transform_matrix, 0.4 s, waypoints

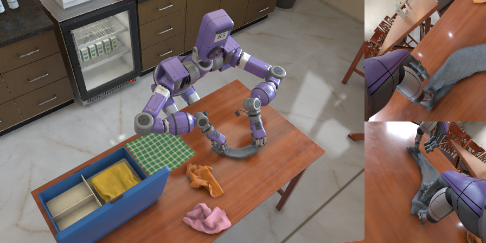R 451 -142 16, 3 2 -100, 86 51 4, 19, tips 15 30 124, 21 63 125, 4 64 125, -13 64 122. L 564 24 46, 8 7 -99, -95 31 -5, 30, tips 15 -24 125, 21 -69 126, 4 -69 125, -13 -69 122. Base. Camera 1143 -976 1486, -50 41 -77, 61 80 3
right matrix: -0.513 0.858 0.032 0.451 0.858 0.512 0.020 -0.142 0.001 0.038 -0.999 0.016; gripper: 0.019; thumb: 0.015 0.030 0.124; index: 0.021 0.063 0.125; middle: 0.004 0.064 0.125; ring: -0.013 0.064 0.122
left matrix: -0.307 -0.949 0.078 0.564 -0.947 0.312 0.071 0.024 -0.092 -0.052 -0.994 0.046; gripper: 0.030; thumb: 0.015 -0.024 0.125; index: 0.021 -0.069 0.126; middle: 0.004 -0.069 0.125; ring: -0.013 -0.069 0.122
base: 0.000 0.000 0.000

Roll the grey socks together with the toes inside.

right matrix: -0.513 0.857 0.053 0.453 0.858 0.512 0.031 -0.141 -0.001 0.062 -0.998 0.014; gripper: 0.008; thumb: 0.015 0.035 0.124; index: 0.021 0.056 0.125; middle: 0.004 0.057 0.125; ring: -0.013 0.056 0.122
left matrix: -0.454 -0.878 0.152 0.551 -0.891 0.452 -0.049 0.052 -0.026 -0.158 -0.987 0.075; index: 0.021 -0.069 0.125; ring: -0.013 -0.069 0.121
